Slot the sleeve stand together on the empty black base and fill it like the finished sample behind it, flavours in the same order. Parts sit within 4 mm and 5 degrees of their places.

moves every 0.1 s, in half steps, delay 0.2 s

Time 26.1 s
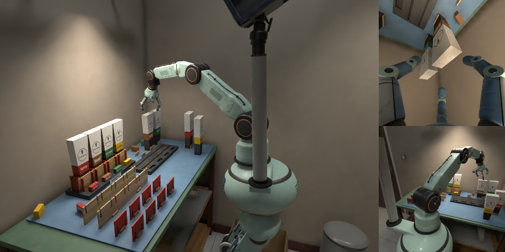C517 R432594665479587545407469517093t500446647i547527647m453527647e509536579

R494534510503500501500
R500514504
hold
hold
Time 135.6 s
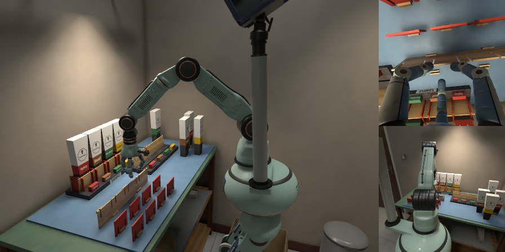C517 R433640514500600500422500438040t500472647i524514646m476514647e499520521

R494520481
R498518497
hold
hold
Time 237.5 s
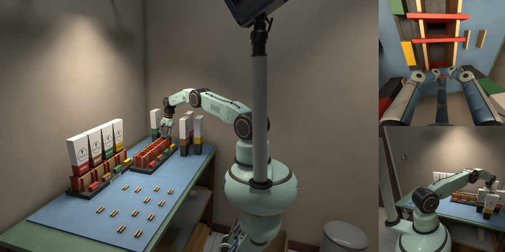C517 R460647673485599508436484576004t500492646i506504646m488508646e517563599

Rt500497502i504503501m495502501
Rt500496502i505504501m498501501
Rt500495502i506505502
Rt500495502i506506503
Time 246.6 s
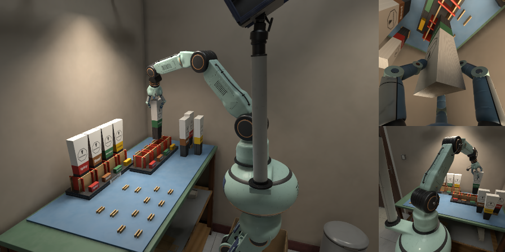C517 R447584643493589544404481523046t500459646i524512645m477511645e518513562

R501504502
hold
hold
R504502500
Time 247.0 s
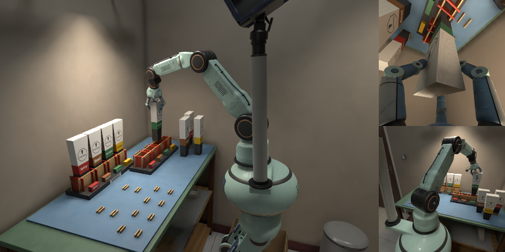C517 R447586643493590544404481523046t500459646i523512645m477511645e518513563

R508506502
R505510502
R502512499
R500510500
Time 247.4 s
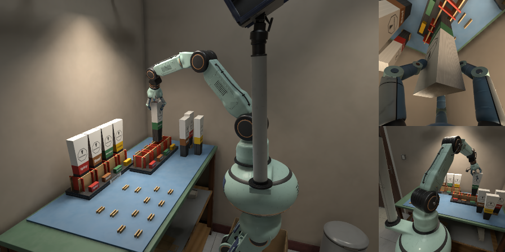C517 R448587644493590544404481523046t500459646i523512645m477511645e519513563

R500510500
R500516500
R499522498
R499516498
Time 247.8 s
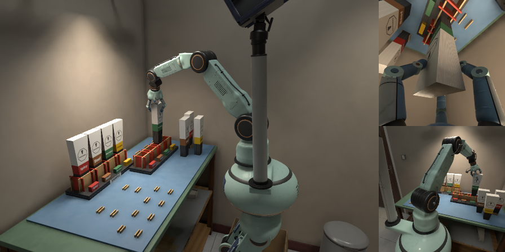C517 R448591644493590544404481523046t500459646i523512645m477511645e518513563

hold
hold
hold
R500518500499500498500
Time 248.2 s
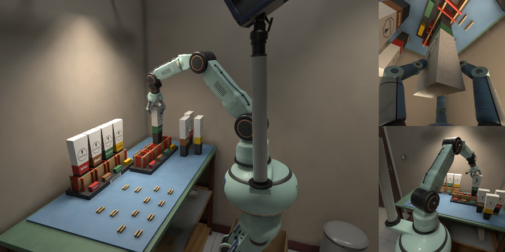C517 R447593644493590544404482523046t500459646i523512645m477511645e518514563

R497540499
R495552498501500497500
R495552498
R496548498501498497500
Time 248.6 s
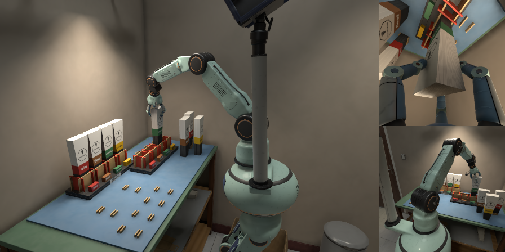C517 R447600643494590543404483523046t500459646i523512645m477511645e515516565

R499540498
R497522499
hold
Rm500496500
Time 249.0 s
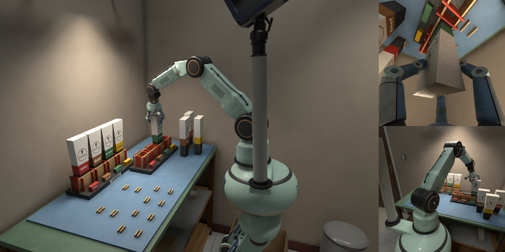C517 R446609643495590544404484522046t500459646i523512645m477511645e513519566

hold
R500500500t500510498i496494498m500497500
Rt500504499i499497499m500499499
Rt500499500i501500500m499500500
Rt500497500i503501500m497501500
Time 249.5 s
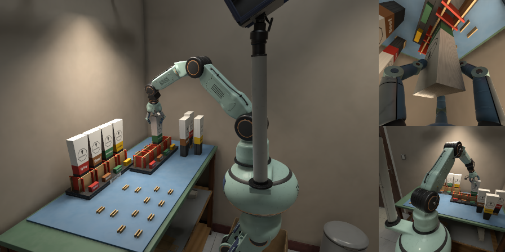C517 R446609643495590544404484522046t500459646i523513645m476511645e513520566

Rt500495500i505502500m495502500
Rt500486500i519511501m481512501
Rt500488500
Rt500496500i513508501m487509501
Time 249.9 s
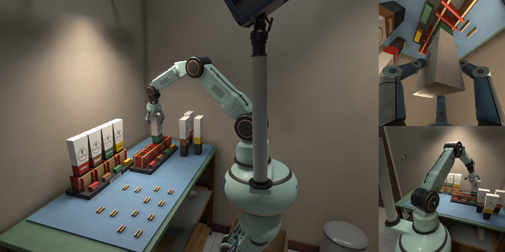C517 R446609643495590544404484522055t500454646i527514645m473513645e513520566

Rt500505500
Rm498502500
Ri501501500
Rm500501500
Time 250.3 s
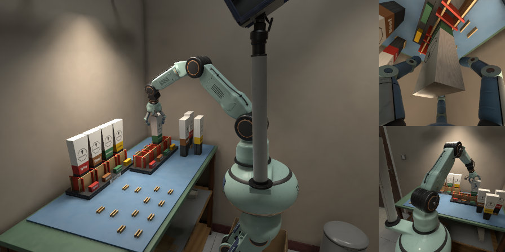C517 R446609643495590544404484522083t500449646i543524646m457523646e513520566

hold
hold
R500480500
R500458500
R502446499
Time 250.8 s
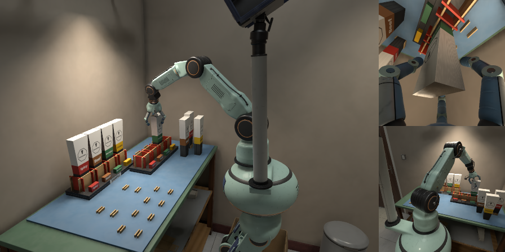C517 R446607643495590544404484522083t500450646i543524646m457525646e513519566

R501444502
R503442510
R511442519497500499500
R528450533494502501500
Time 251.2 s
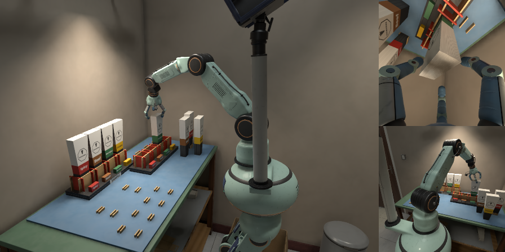C517 R446595644495590544404484522083t500450646i543524646m457525646e516516564

R545462543489502504500
R569482557484500504500
R585496569482500505500
R594510573481502504500
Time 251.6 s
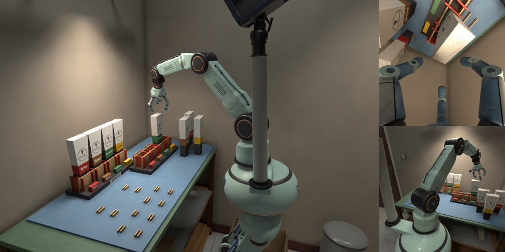C517 R456587653493593537404484524083t500450646i543524646m457525646e521515569

R596518572481502504500
R595522570481502506500
R595524570481502506500
R595526570481502504500
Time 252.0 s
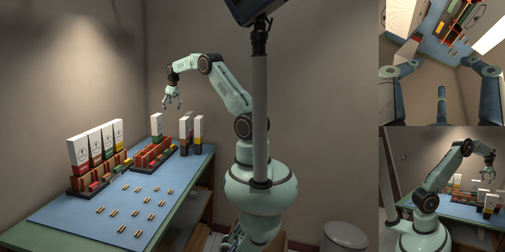C517 R477590668490597523405484527083t500450646i543524646m457525646e530518581

R590526566481502504500
R575524556481502504500
R556520542483500503500
R528520521
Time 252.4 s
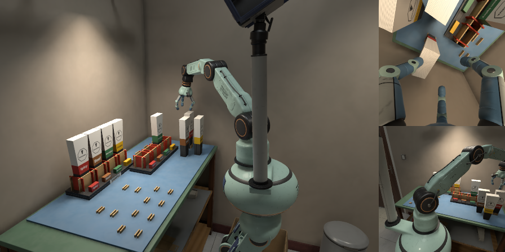C517 R496595681487599509406485531083t500450646i543524646m457525646e537529595

R507520505
R497514499
hold
hold
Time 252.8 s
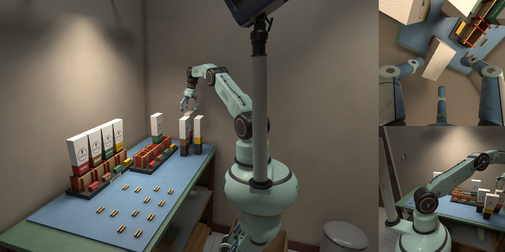C517 R499599684487599505406486531083t500450646i543524646m457525646e539534599

hold
R500520500t500506500i495497500m505497500
R498542501t500512500i489494500m511494500
R497550502t500512500
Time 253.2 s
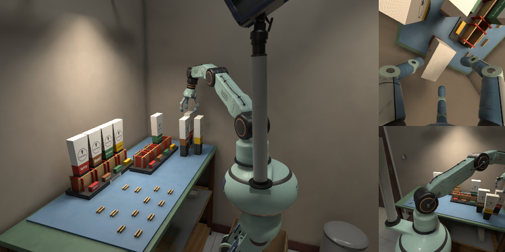C517 R499601684487599506406486531081t500452646i542524646m458524646e539535599

R497540502t500512500i490494500m510494500
R500524500t500505500i490494500m510494500
R500508500t500497500i490494500m510494500
Rt500503499i498499499m502499499
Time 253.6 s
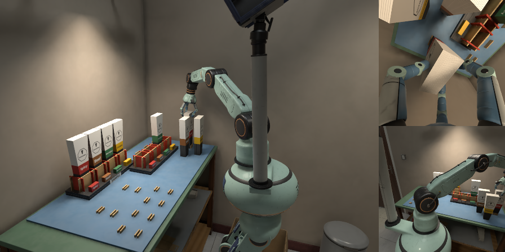C517 R499609684487599505406486531055t500464647i530518647m470518646e538537600

Rt500510498i494496497m505496497
Rt500516496i489493495m510493495
Rt500516496i487491495m512491495
Rt500516496i488490495m513491495
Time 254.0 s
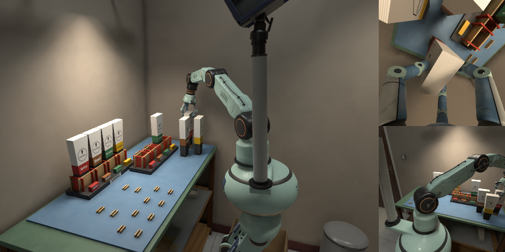C517 R499610684487599505406486531048t500465646i525517645m475517645e538537600

Ri490491495
Rm509491496
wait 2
R500484500
R500466500
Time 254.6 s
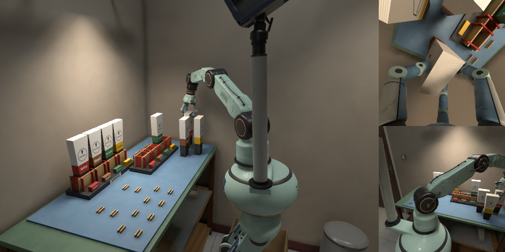C517 R499610684487599505406486531042t500465646i521517645m480517645e538537600

R501452502
R497448499
R485436497
R468428493
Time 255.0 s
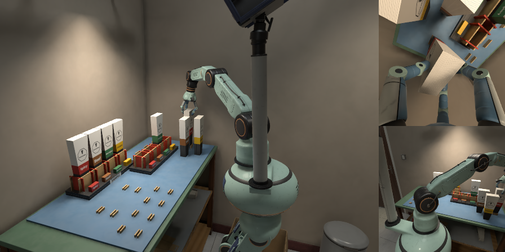C517 R499602684487599505406486531042t500465647i520517644m480516645e538536600

R452430476
R440438458
R438448443
R442460434
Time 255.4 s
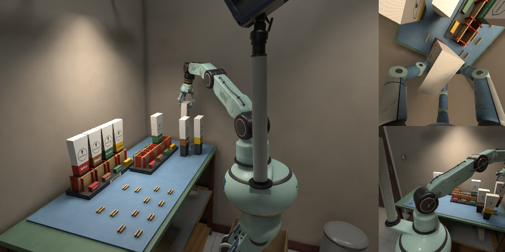C517 R491588681487599506406486531041t500465647i520516644m481516644e534535598

R445466423499500498500
R447470415
R450472411497500499500
R455472408
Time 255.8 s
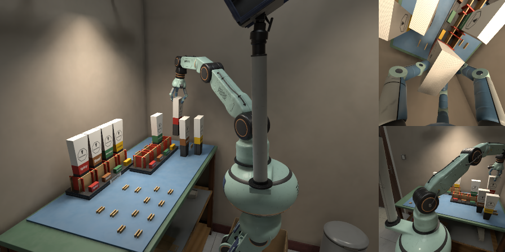C517 R478580666487599506406486531041t500465647i520516644m481516644e530523586

R457474407
R457476407499500498500
R456478406t500516495i494491497m506491496
R455480408
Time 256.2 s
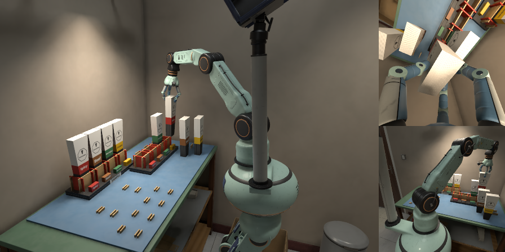C517 R468574646488599505406487532041t500465647i519516644m481516644e528512572

R453480409497500499500
R450482411
R446486413499500498500
R443490415499500498500
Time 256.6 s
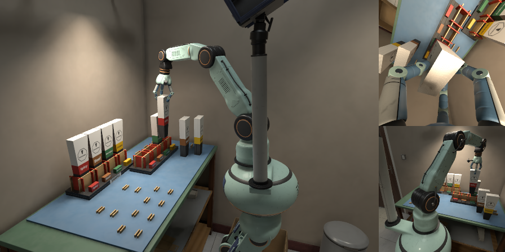C517 R458570626489599504406488532041t500465647i520516644m481516644e527506562

R439496420
R433502423497500499500
R433514430
R434528441
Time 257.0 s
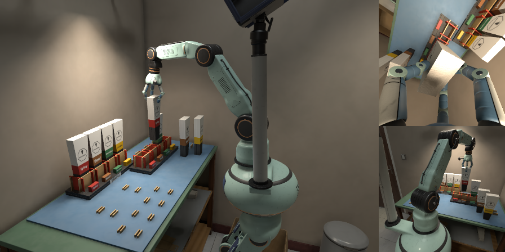C517 R445569608490599504406489532041t500465647i520516644m481516644e521507555

R450540460500500500500
R469546478
R488538491
R498526497
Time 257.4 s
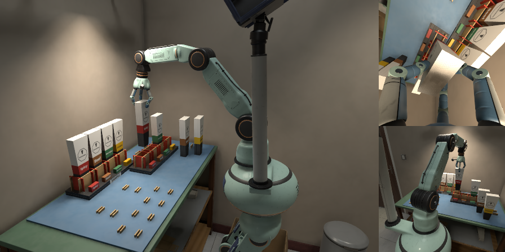C517 R432576597490599503406490532041t500465647i519516644m481516644e515511553

R502512499
Ri495490497m505491497
hold
hold
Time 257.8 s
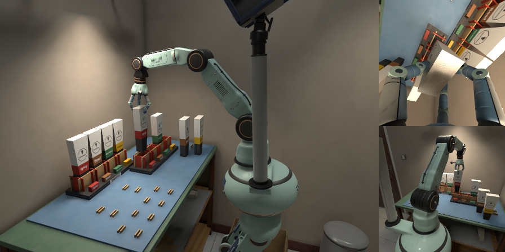C517 R431581596490599503406489532041t500465647i519516644m481516644e514511553

R502504496
R503510494i493491496m506492496
R502512496
R502512499
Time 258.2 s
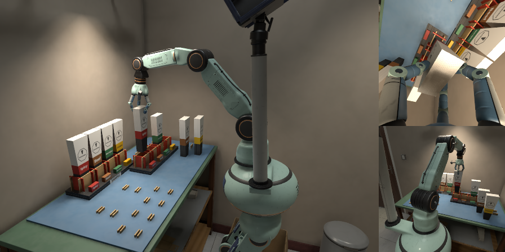C517 R432582596490599503406489532041t500465647i520516644m481516644e515511553

R500512500
R500510500
R500516500
R500522500
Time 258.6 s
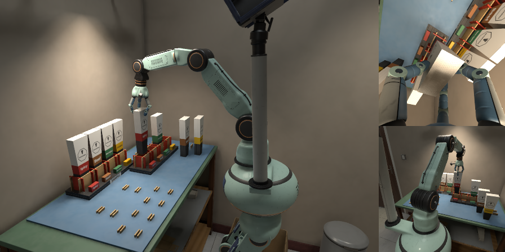C517 R432585596490599503406489532041t500465647i520516644m481516644e514511553

R500516500
hold
hold
R502498499
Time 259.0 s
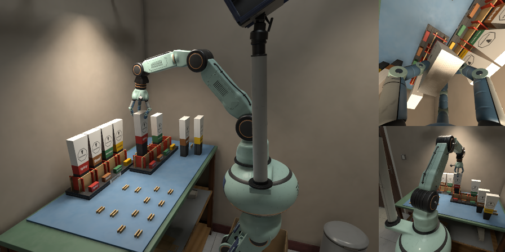C517 R432588596490599503406489532041t500465647i520516644m481516643e514512553

hold
R500510500499500498500
R498530501
R497546502
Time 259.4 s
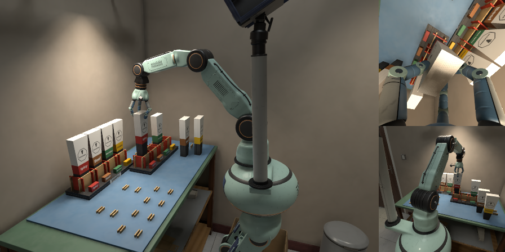C517 R432589596490599503406490532041t500465647i520516644m481516643e514512553

R498550501
R499550503497500499500
R499544503
R499532503
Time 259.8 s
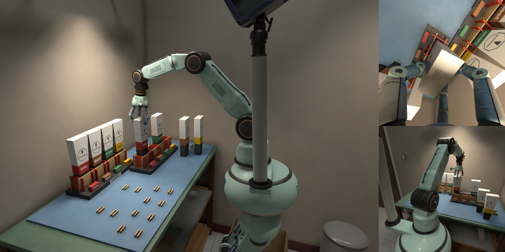C517 R431600596491600502406491532041t500465647i519516644m481516643e511515555

R500514500
hold
hold
hold
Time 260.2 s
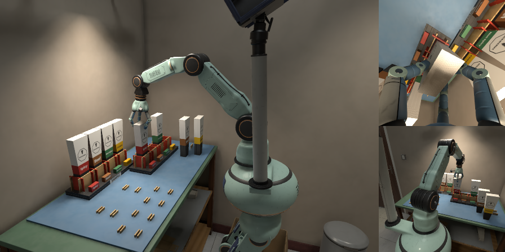C517 R431604596491600502406491532041t500465647i519516644m482516643e510516555

R500502500t500508498i497496499m503496499
Rt500499500i499500500m500500501
Rt500498500i502501500m498501500
Rt500496500i504501500m496501500
Rt500491500i514505501m487505501
Rt500491500i516505502m483505502
Rt500497500i512503502m487503502
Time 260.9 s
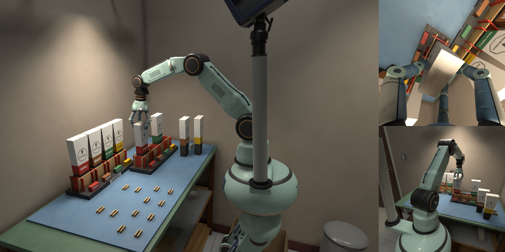C517 R431604596491600502406491532051t500460647i524519644m477519644e510516555

hold
Rt500502500i503500501m497500501
Rm498500501
hold
hold
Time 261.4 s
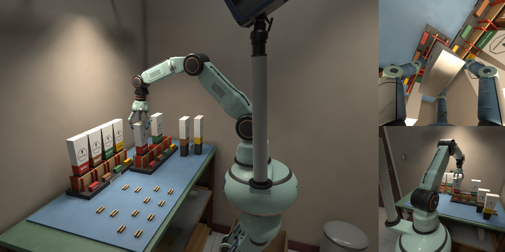C517 R431604596491600502406491532069t500456647i536521646m464522646e510516555

hold
R500476500t500493500i507504500m494503500
R500454500t500489500i511506500m490506500
R500446500t500490500
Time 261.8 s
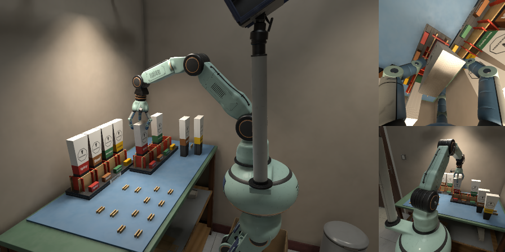C517 R431604596491600502406491532070t500456647i537522647m463522647e511516555

R504452502m494503500
R522468515
R549482530
R575490547503500501500
